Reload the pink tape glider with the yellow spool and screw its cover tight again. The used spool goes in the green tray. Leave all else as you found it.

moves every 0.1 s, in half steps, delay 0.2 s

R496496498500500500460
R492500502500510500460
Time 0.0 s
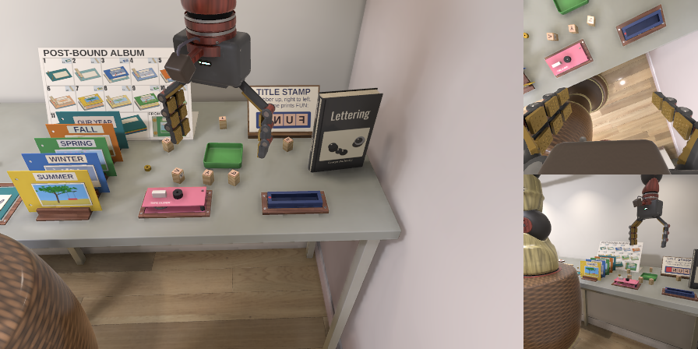C541 R484581361500600499595500468132e407456317

R484508509500526500460
R473518517500546500500
R463524523500562500460
R458526527501572498460
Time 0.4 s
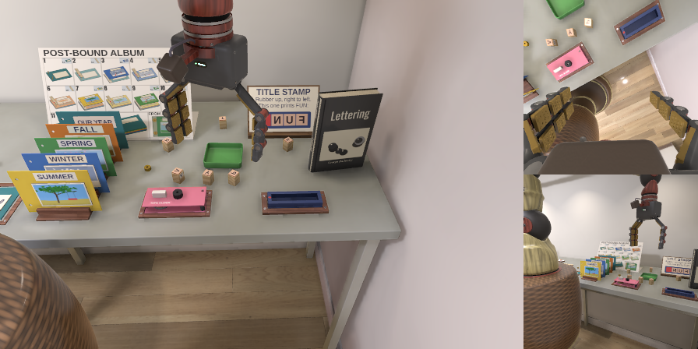C541 R481584363500600499587500451119e407456318

R458528527503576499460
R458528527502576501460
R458528527502574501460
R458528527502574501460
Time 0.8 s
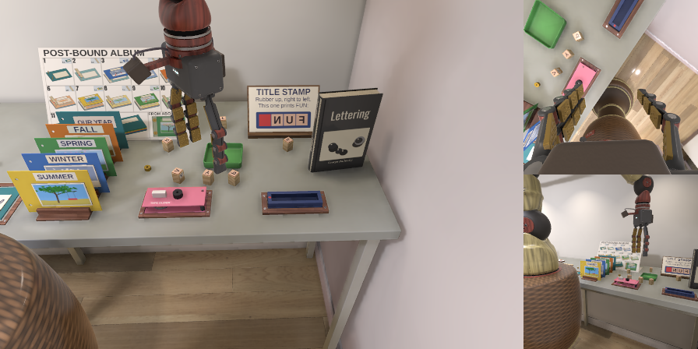C541 R474589368500600499556499417087e406457320

R456530527502574501464
R458528527502576501500
R458528527502576501500
R461530527502574501500
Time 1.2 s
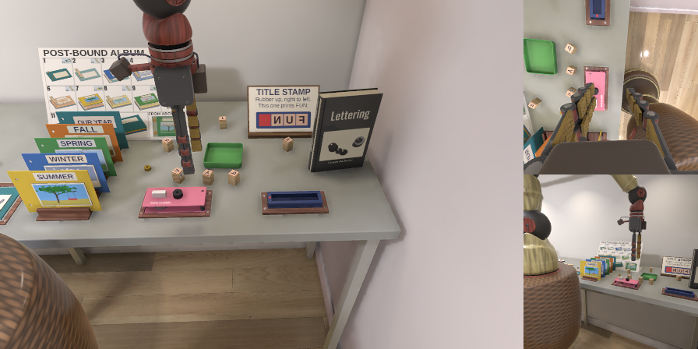C541 R465597375500600500499500400046e405458323

R463534523502574501500
R469538520502576501500
R473542517502576501500
R480540512500566500500
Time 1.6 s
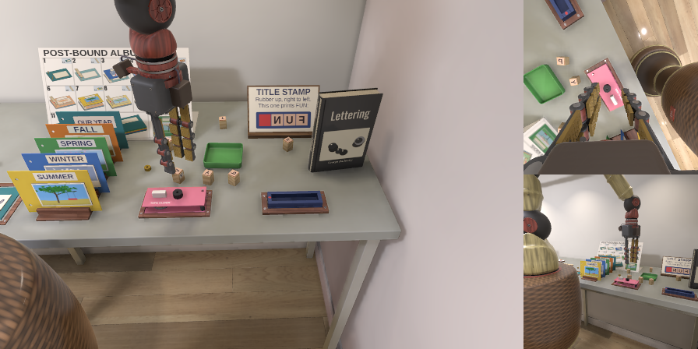C541 R458604380500600500448500415037e406460328

R487534507500554500500
R494520503502534501500
R496506500502516501500
hold
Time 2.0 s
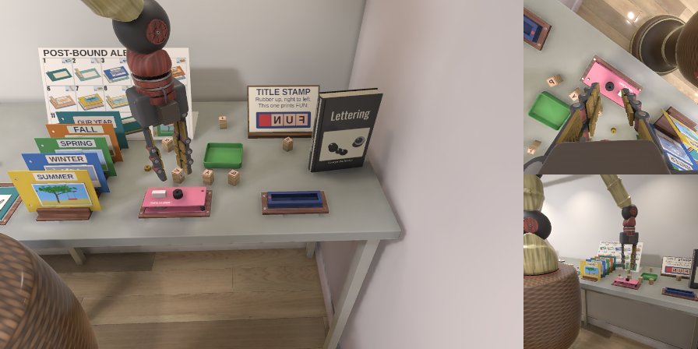C541 R455612383500600500419500441037e408463332

hold
hold
hold
hold
R499494497
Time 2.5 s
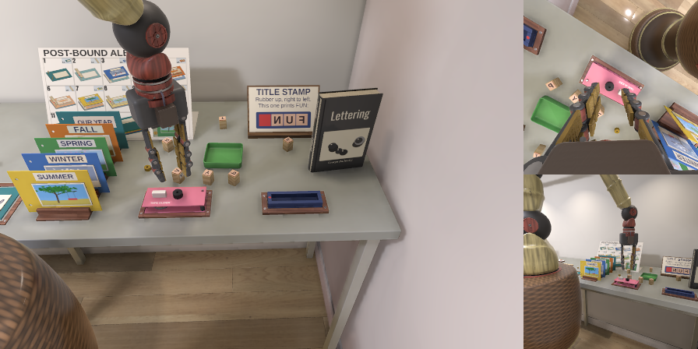C541 R455612383500600500418500443037e408463332

hold
hold
hold
R498500499501500498492
R497508501501498498500
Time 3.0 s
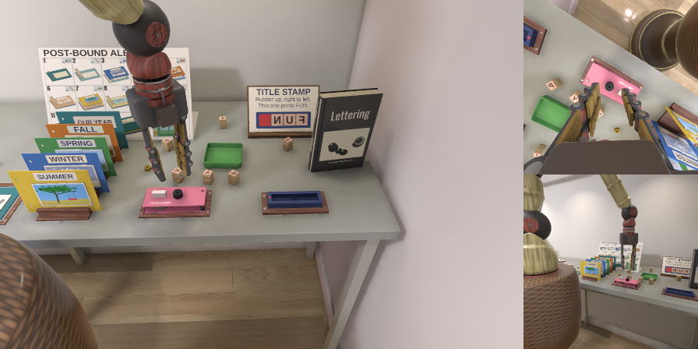C541 R455612382500600500418500442037e408463332

R496520503
R496540507500496500500
R494556511500496500500
R496556507
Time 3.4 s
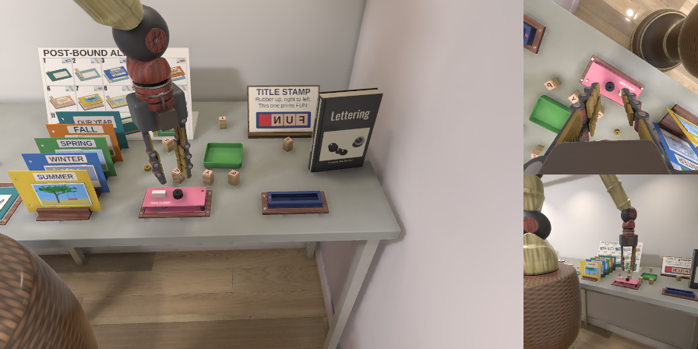C541 R454616383500600500419500441033e410465335

R498546504
R498532499
R497522496
R499508497
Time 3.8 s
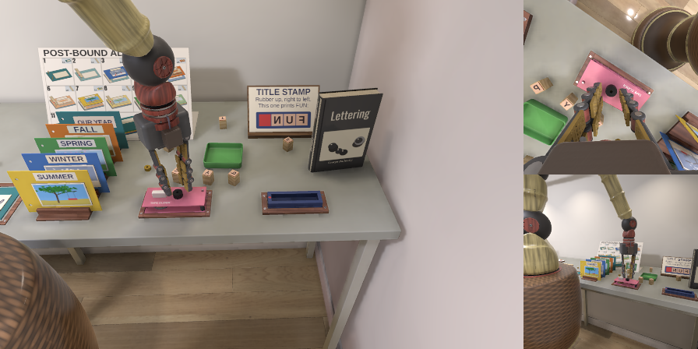C541 R454627385500600500420500440029e415470341

hold
hold
R498498499500498500481
hold
R498496499500500500500
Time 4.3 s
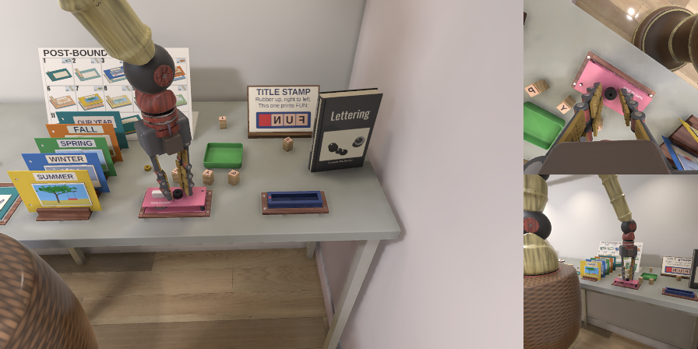C541 R454628385500600500420500440029e416471342

R499496497
hold
hold
hold
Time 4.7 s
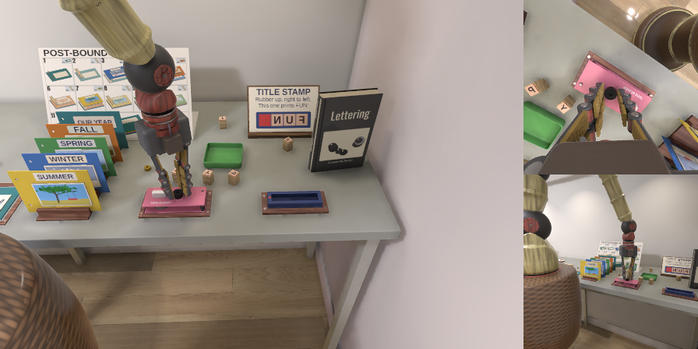C541 R454628385500600500420500440020e416471342

hold
hold
hold
R498498499500454500500
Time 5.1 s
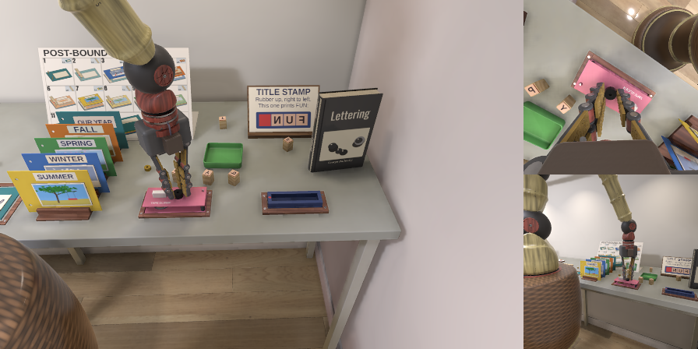C541 R454628385500600500420500440019e416471342

R498498499500410500500
R498496499500386500500
R499496497499386497500
R498496499499386497500
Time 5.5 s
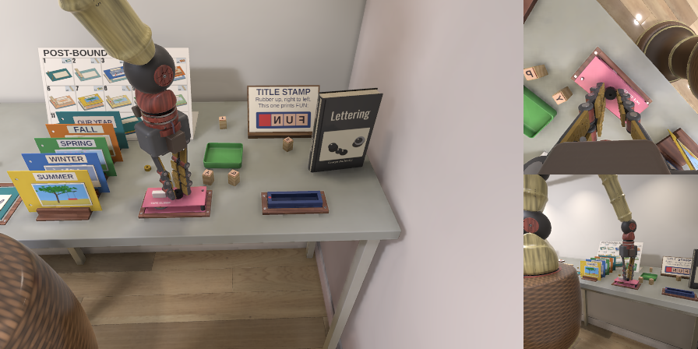C541 R454628385500600500450500413019e416471342

R498496499500392500510
R498496499500426500500
R501498498500466500500
R501496498500490500500
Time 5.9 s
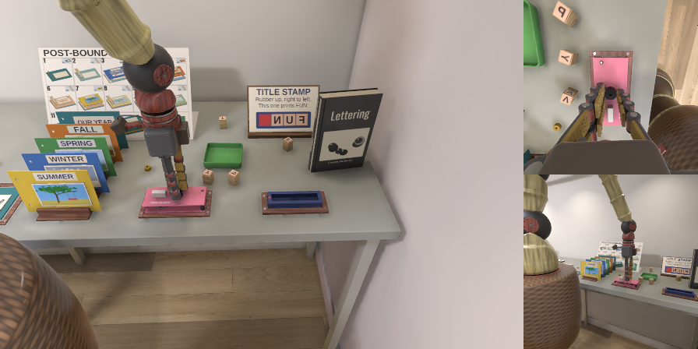C541 R454628385500600500526500403019e416471342

R498496499500506500500
R498496499500546500500
R499498497500588500500
R499498497500610500500
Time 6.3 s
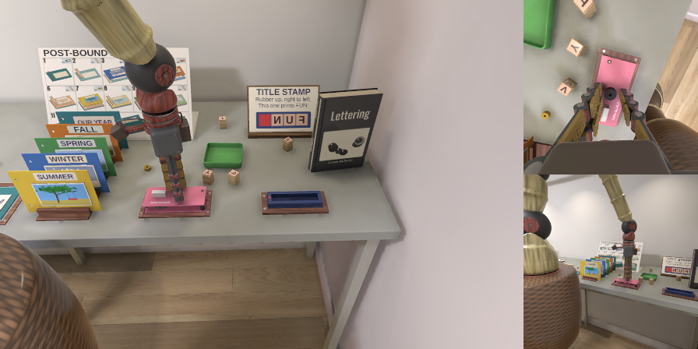C541 R454628385500600500529500404029e416471342

R498498499500614500500
R498498499502614501500
R498496499502608501485
R499498497500574500500
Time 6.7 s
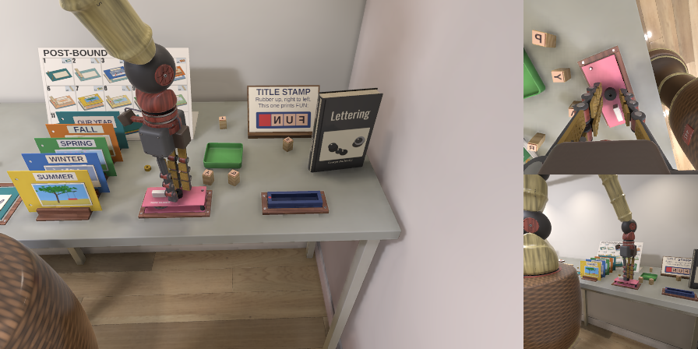C541 R454628385500600500454500411029e416471342

R499498497500534500500
hold
R498498499500494500500
R499498497501454498500
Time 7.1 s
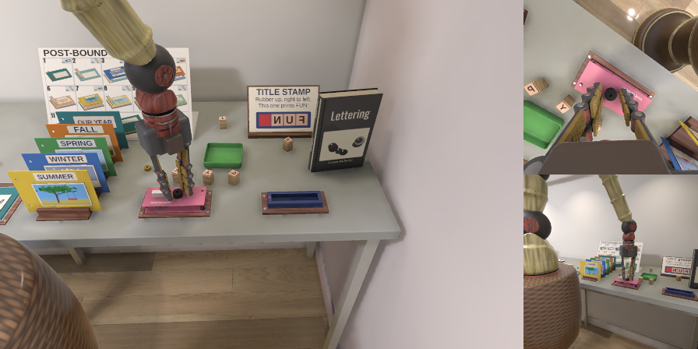C541 R454629385500600500421500439028e416471342

R500496500501412498500
R500496500500390500500
R498496499498386499500
R498496499501386498500
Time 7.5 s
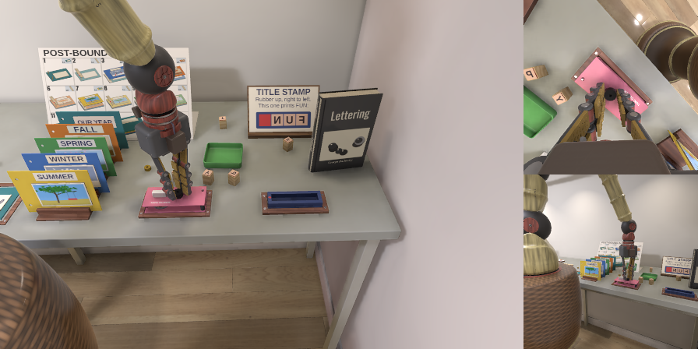C541 R454628385500600500451500413020e416471342

R498496499501392498510
R498496499500428500509
R498496499500466500500
R499498497500490500500
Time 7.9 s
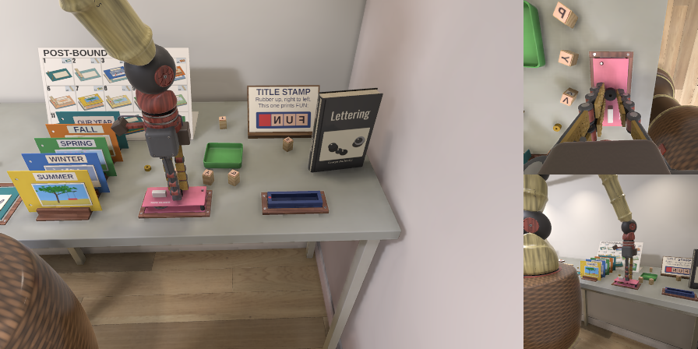C541 R454628385500600500518500402020e416471342

R499498497500504500500
R499498497500546500500
R498496499500588500500
R498496499500610500500
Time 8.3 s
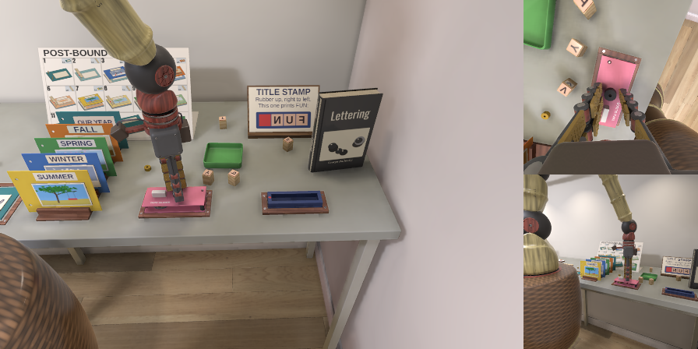C541 R454629385500600500532500405029e416471342

R498496499500614500500
R499498497502614501500
R499498497502608501486
R499498497500574500500
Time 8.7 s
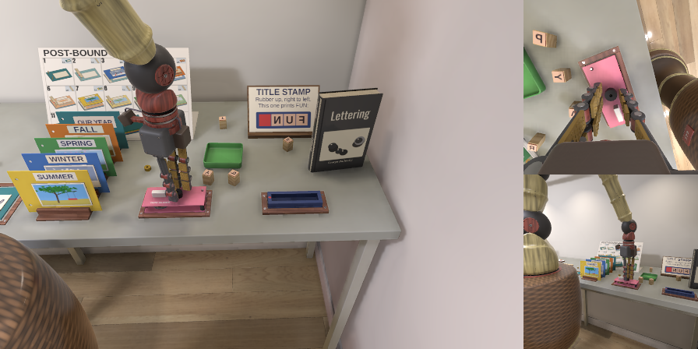C541 R454628385500600500454500411029e416471342

R498496499500534500500
R498496499500510500500
R498496499500494500500
R499498497500454500500
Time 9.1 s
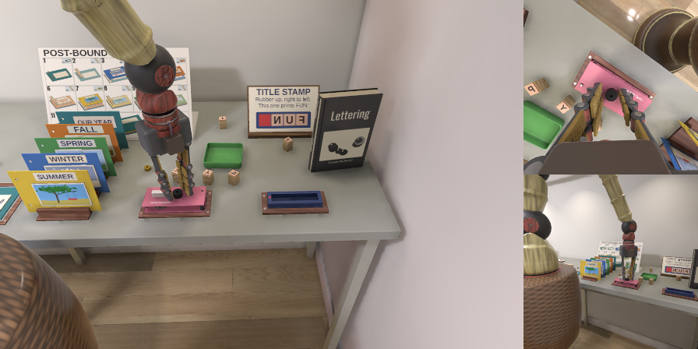C541 R454629385500600500421500439029e416471342

R498498499501412498500
R498496499501390498500
R498496499500386500500
R498496499498386499500
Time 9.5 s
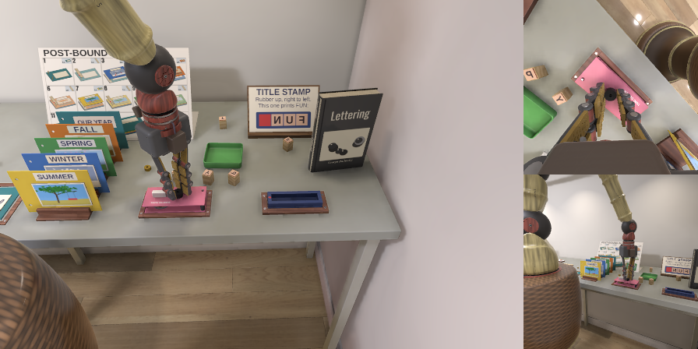C541 R454628385501600500451501413020e416471342

R498496499498392499510
R498496499500426500509
R499498497500466500500
hold
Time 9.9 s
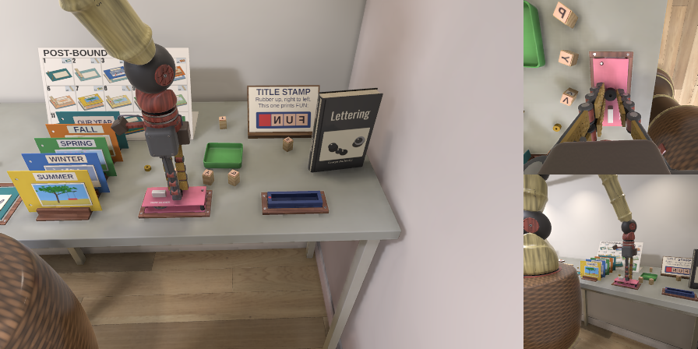C541 R454628385500600500526500403020e416471342

R498498499500506500500
R498496499500544500500
R498496499500586500500
R499496497502610501500
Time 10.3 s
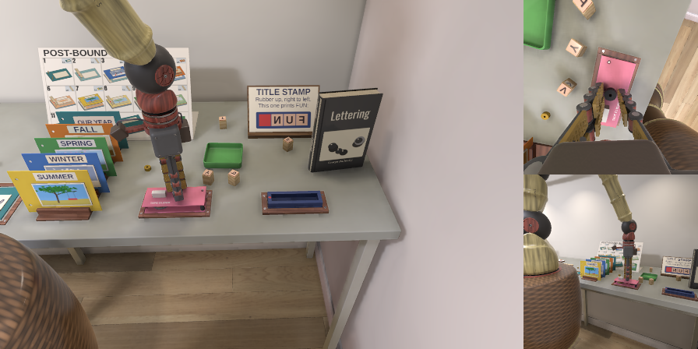C541 R454629385500600500529500404029e416471342

R499498497502616501500
R499498497500616500500
R498498499500608500486
R498496499500572500500
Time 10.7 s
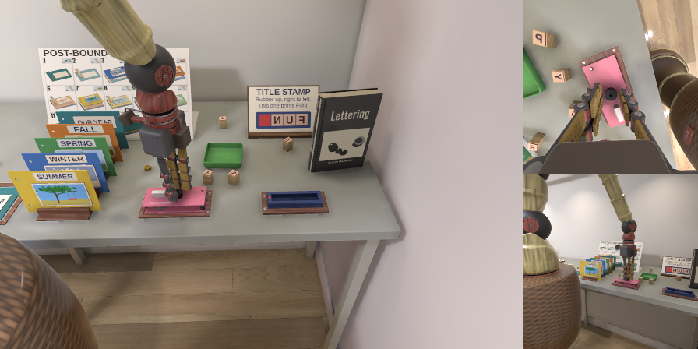C541 R454628385500600500454500411029e416471342

R498496499500534500500
hold
R498498499500494500500
R498498499500454500500
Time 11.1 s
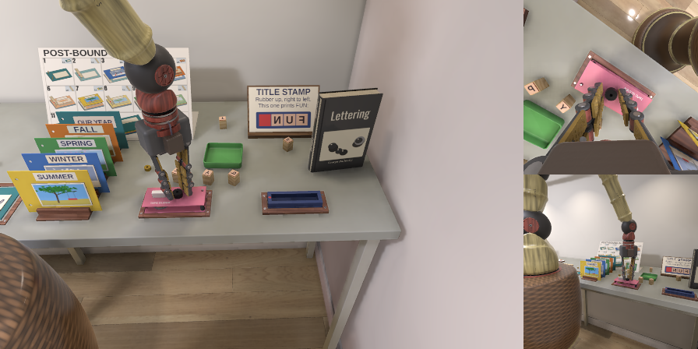C541 R454628385500600500421500439023e416471342

R498496499500412500500
R498496499501390498500
R498496499501386498500
R498496499500386500500
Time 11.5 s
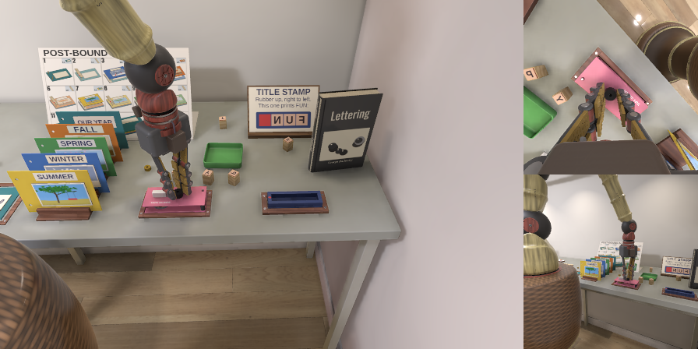C541 R454628385500600500451500413020e416471342

R498496499500392500510
R499496497500428500509
R499496497500466500500
R498498499500490500500
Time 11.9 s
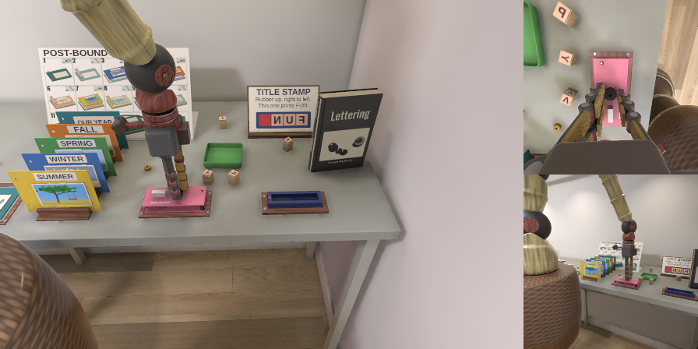C541 R454628385500600500526500403020e416471342

R498498499
hold
hold
hold
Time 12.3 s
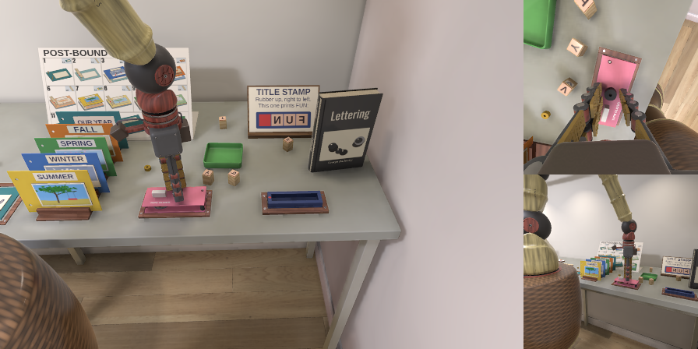C541 R454628385500600500533500406029e416471342

hold
R499496497500546500500
R499496497500590500500
R498498499500612500500
R498498499500614500500
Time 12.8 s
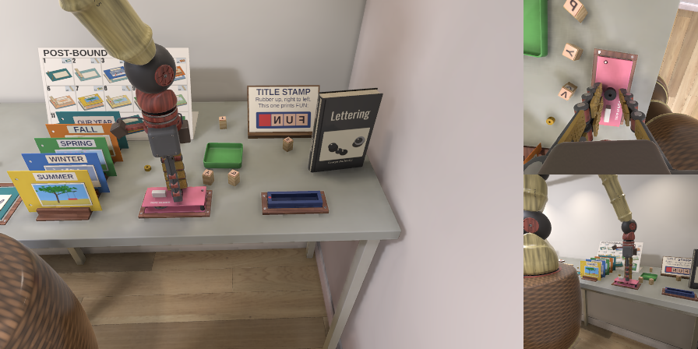C541 R454628385500600500503500400029e416471342

R498498499502616501500
R498496499502608501486
R499496497500574500500
R499496497500534500500
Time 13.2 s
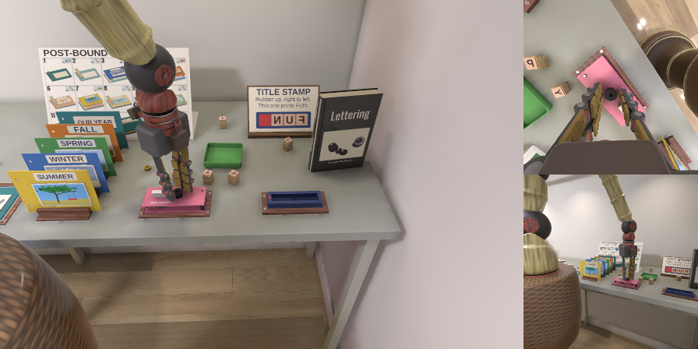C541 R454628385500600500437500422029e416471342

R499498497
R499498497500494500500
R498498499500454500500
R498498499501412498500
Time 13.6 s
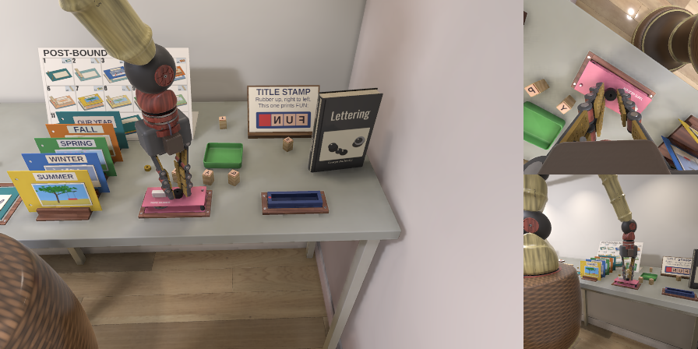C541 R454628385500600500421500438020e416471342

R498498499501390498500
R498498499499386497500
R498498499498386499500
R499498497500392500510
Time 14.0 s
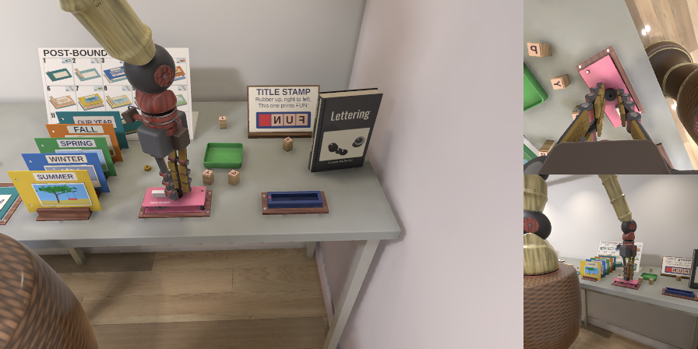C541 R454628385501600500479500402020e416471342

R499498497500426500509
R499498497500466500500
R499498497500490500500
R499498497500506500500
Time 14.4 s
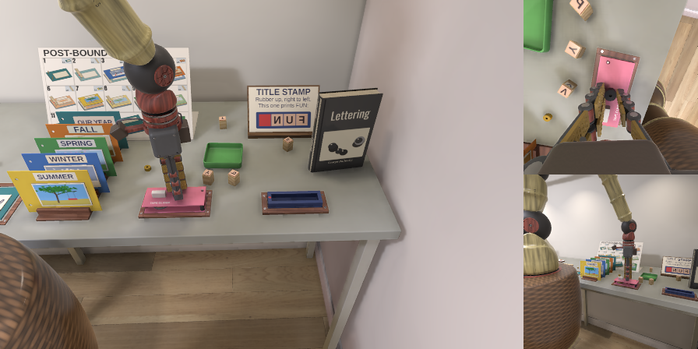C541 R454628385500600500533500405020e416471341

R498496499500546500500
R498496499500588500500
R498496499500610500500
R498496499500614500500
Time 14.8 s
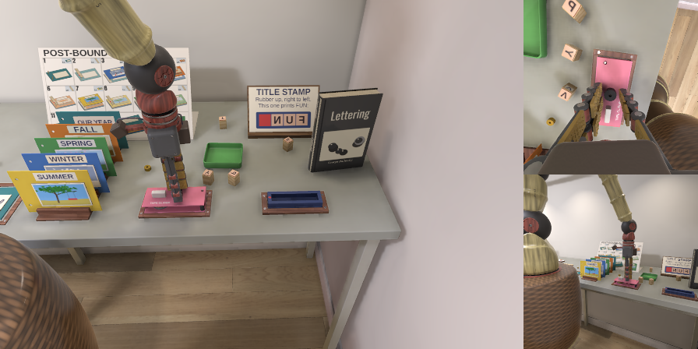C541 R454628385500600500503500400029e416471342

R498496499502614501500
R499498497502608501486
R499498497502574501500
R498496499500534500500
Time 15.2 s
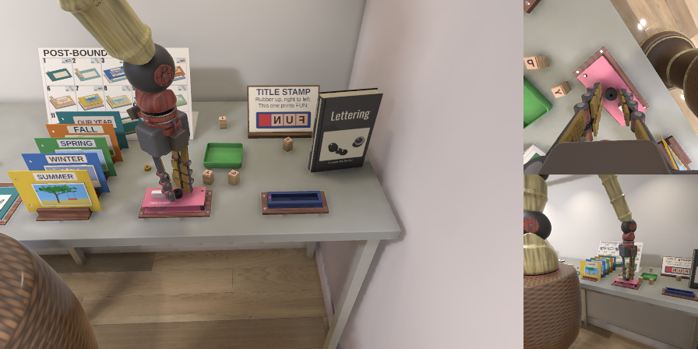C541 R454628385500600500430500428029e416471341

R498496499500510500500
R498496499500494500500
R499498497500454500500
R501498498500412500500
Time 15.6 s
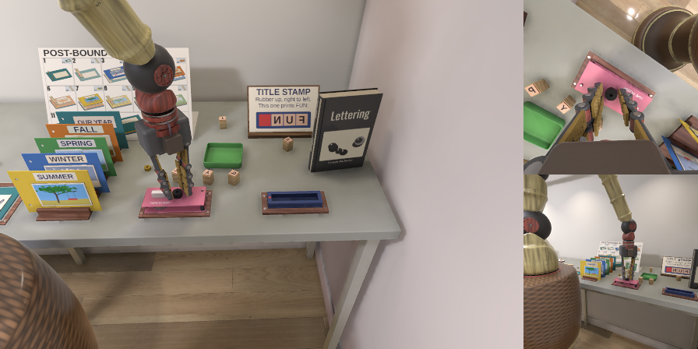C541 R454628385500600500421500439021e416471341

R501496498501390498500
R498496499499386497500
R498496499499386497500
R498498499500392500510
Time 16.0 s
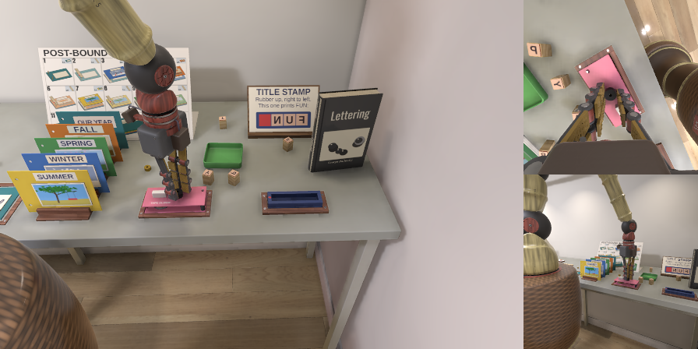C541 R454628385500600500479500402020e416471341

R499498497500426500509
R499496497500466500500
R498496499500490500500
R498496499500506500500
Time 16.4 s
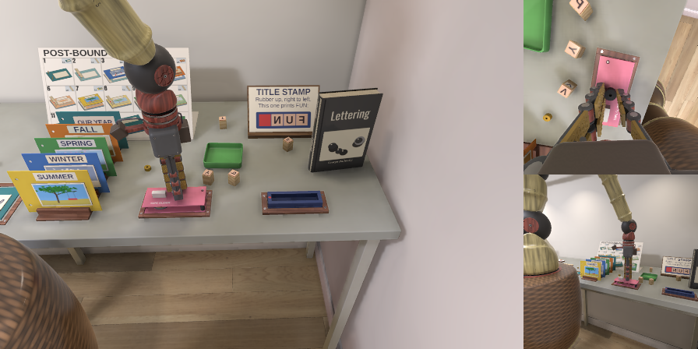C541 R454628385500600500533500405020e416471341

R498498499500546500500
R499498497500588500500
R499498497500610500500
R498496499500614500500
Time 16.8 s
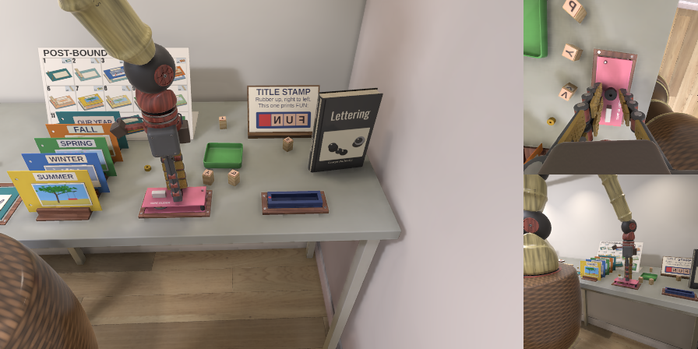C541 R454628385500600500513500401029e416471341

R498496499502614501500
R498496499502608501486
R499498497500574500500
R499498497500534500500
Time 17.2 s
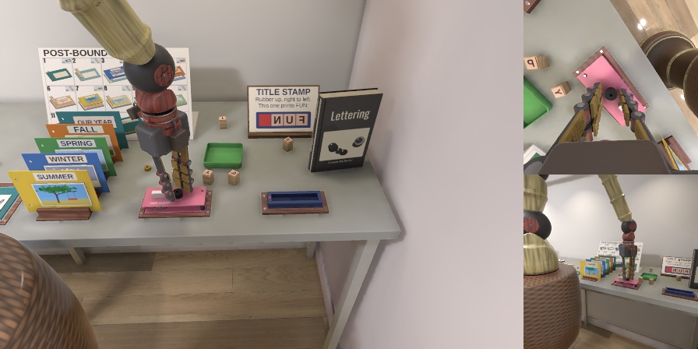C541 R454628385500600500430500428029e416471341

R498498499500510500500
R498496499500494500500
R498496499500454500500
R501496498500412500500
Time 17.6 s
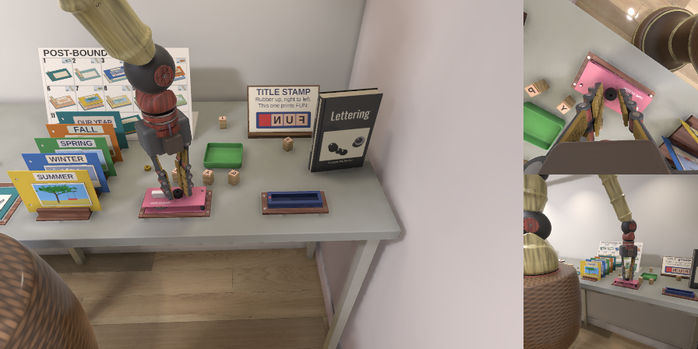C541 R454628385500600500421500439020e416471342

R501496498501390498500
R498496499501386498500
R498496499500386500500
R498496499498392499510
